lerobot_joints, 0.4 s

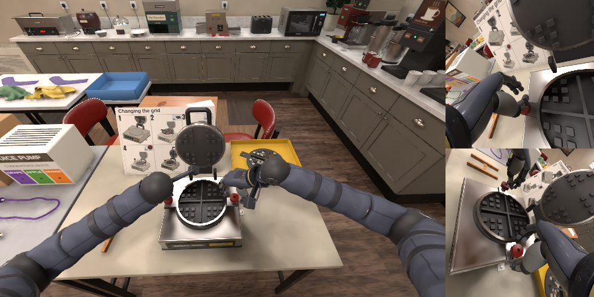R joints 45 40 -63 115 51 -62 12, 468 -60 913, 0 1 -100, 59 81 1, 49, tips 13 12 124, 24 77 125, 6 75 125, -10 40 66, -22 39 60. L joints 35 34 -53 121 10 -108 82, 485 170 919, 2 0 -100, -87 -49 -2, 16, tips 29 -45 118, 24 -76 125, 6 -75 125, -10 -41 66, -22 -39 59. Torso joints 749. Base. Camera 138 -3 1464, 72 -5 -69, -6 -100 0
{"right_j1.pos": 45.1, "right_j2.pos": 40.4, "right_j3.pos": -62.5, "right_j4.pos": 115.3, "right_j5.pos": 51.0, "right_j6.pos": -62.1, "right_j7.pos": 11.5, "right_grip.pos": 51, "right_thumb_x.pos": 13.2, "right_thumb_y.pos": 12.4, "right_thumb_z.pos": 124.2, "right_index_x.pos": 23.6, "right_index_y.pos": 76.8, "right_index_z.pos": 125.3, "right_middle_x.pos": 6.5, "right_middle_y.pos": 75.3, "right_middle_z.pos": 125.1, "right_ring_x.pos": -10.2, "right_ring_y.pos": 40.0, "right_ring_z.pos": 66.3, "right_little_x.pos": -21.7, "right_little_y.pos": 38.9, "right_little_z.pos": 59.5, "left_j1.pos": 34.6, "left_j2.pos": 33.6, "left_j3.pos": -53.2, "left_j4.pos": 121.2, "left_j5.pos": 10.1, "left_j6.pos": -107.5, "left_j7.pos": 81.9, "left_grip.pos": 17, "left_thumb_x.pos": 29.5, "left_thumb_y.pos": -44.6, "left_thumb_z.pos": 117.5, "left_index_x.pos": 24.1, "left_index_y.pos": -75.9, "left_index_z.pos": 125.4, "left_middle_x.pos": 5.9, "left_middle_y.pos": -75.5, "left_middle_z.pos": 125.4, "left_ring_x.pos": -9.6, "left_ring_y.pos": -40.7, "left_ring_z.pos": 66.3, "left_little_x.pos": -21.5, "left_little_y.pos": -39.1, "left_little_z.pos": 59.4, "t1.pos": 748.9, "forward.pos": 0.0, "left.pos": 0.0, "turn_left.pos": 0.0}

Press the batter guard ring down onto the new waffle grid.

{"right_j1.pos": 44.9, "right_j2.pos": 41.0, "right_j3.pos": -62.4, "right_j4.pos": 116.3, "right_j5.pos": 50.9, "right_j6.pos": -62.5, "right_j7.pos": 11.9, "right_grip.pos": 45, "right_thumb_x.pos": 15.1, "right_thumb_y.pos": 14.9, "right_thumb_z.pos": 124.6, "right_index_x.pos": 23.6, "right_index_y.pos": 77.8, "right_index_z.pos": 125.2, "right_middle_x.pos": 6.5, "right_middle_y.pos": 67.0, "right_middle_z.pos": 125.1, "right_ring_x.pos": -10.3, "right_ring_y.pos": 40.2, "right_ring_z.pos": 65.5, "right_little_x.pos": -21.5, "right_little_y.pos": 38.8, "right_little_z.pos": 59.6, "left_j1.pos": 33.3, "left_j2.pos": 34.0, "left_j3.pos": -53.9, "left_j4.pos": 123.3, "left_j5.pos": 10.3, "left_j6.pos": -108.7, "left_j7.pos": 82.2, "left_grip.pos": 19, "left_thumb_x.pos": 14.8, "left_thumb_y.pos": -34.6, "left_thumb_z.pos": 124.7, "left_index_x.pos": 23.5, "left_index_y.pos": -66.9, "left_index_z.pos": 125.4, "left_middle_x.pos": 5.9, "left_middle_y.pos": -66.6, "left_middle_z.pos": 125.4, "left_ring_x.pos": -9.6, "left_ring_y.pos": -40.7, "left_ring_z.pos": 66.5, "left_little_x.pos": -20.8, "left_little_y.pos": -38.8, "left_little_z.pos": 59.7, "t1.pos": 748.9, "forward.pos": -0.3, "left.pos": 0.0, "turn_left.pos": 0.0}
